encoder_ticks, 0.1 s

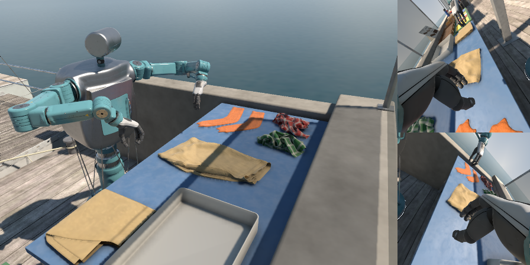R joints 107 61 -91 108 112 -61 -31, 484 -203 164, 0 0 -100, 28 96 0, 38, tips 15 20 124, 21 73 126, 4 73 125. L joints 78 70 -56 104 106 -73 -35, 488 299 163, 0 0 -100, -41 91 0, 38, tips 15 -20 124, 21 -73 125, 4 -74 125. Torso joints 230. Base. Camera 1336 -916 752, -51 73 -46, 83 56 -3
3262,2743,1014,3278,3320,1359,1693,38,15,20,124,21,73,126,4,73,125,2939,2843,1411,3229,3259,1215,1645,38,15,-20,124,21,-73,125,4,-74,125,230,0,0,2048

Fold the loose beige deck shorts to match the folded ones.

3262,2743,1014,3279,3320,1360,1693,38,15,20,124,21,74,125,4,74,125,2939,2842,1411,3233,3256,1218,1652,39,15,-19,124,21,-75,125,4,-75,125,230,0,0,2048
